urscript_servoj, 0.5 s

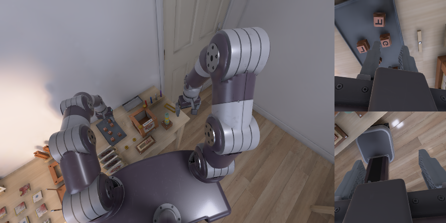R joints 8 9 18 125 0 28 -8, 347 -226 300, 0 0 -100, 0 -100 0, 94. L joints 7 66 24 51 1 38 -7, 554 250 74, -1 -1 -100, 1 -100 1, 34. Torso joints 841. Base. Camera 10 -19 903, 51 -15 -85, -28 -96 0
servoj([0.1311, 0.1622, 0.3095, 2.1789, 0.0019, 0.4900, -0.1328]) # right
rq_move(0) # right
servoj([0.1264, 1.1580, 0.4273, 0.8929, 0.0130, 0.6700, -0.1307]) # left
rq_move(163) # left
set_torso([0.841])
set_base([0.000, 0.000, 0.0000])

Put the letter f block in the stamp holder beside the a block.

servoj([0.1310, 0.1616, 0.3097, 2.1798, 0.0006, 0.4904, -0.1315]) # right
servoj([0.1665, 1.4253, 0.2509, 0.6397, 0.0012, 0.8203, -0.0188]) # left
set_base([0.000, 0.000, 0.0001])
